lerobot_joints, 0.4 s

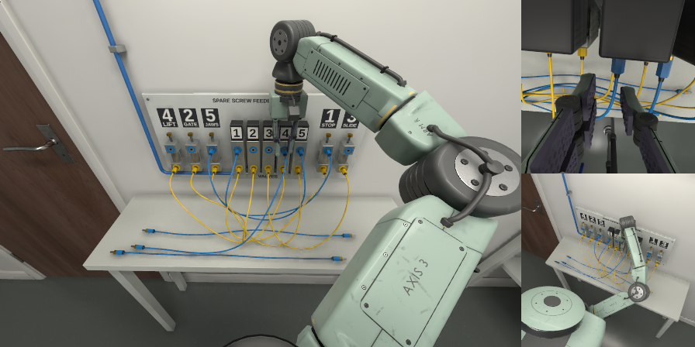R joints 56 114 -70 87 113 -108 35, 721 -64 283, 3 0 -100, 7 -100 0, 23. Torso joints 598. Base. Head 0 38. Camera 242 0 560, 79 0 -61, 0 -100 0
{"j1.pos": 56.1, "j2.pos": 114.1, "j3.pos": -70.1, "j4.pos": 86.6, "j5.pos": 113.3, "j6.pos": -108.3, "j7.pos": 34.7, "grip.pos": 19, "t1.pos": 598.0, "forward.pos": 0.0, "left.pos": 0.0, "turn_left.pos": 0.0, "pan.pos": 0.0, "tilt.pos": 37.9}

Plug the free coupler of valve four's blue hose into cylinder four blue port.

{"j1.pos": 51.4, "j2.pos": 115.7, "j3.pos": -66.6, "j4.pos": 96.2, "j5.pos": 118.7, "j6.pos": -107.1, "j7.pos": 35.7, "grip.pos": 19, "t1.pos": 597.4, "forward.pos": -0.1, "left.pos": 0.0, "turn_left.pos": 0.0, "pan.pos": 0.0, "tilt.pos": 37.9}
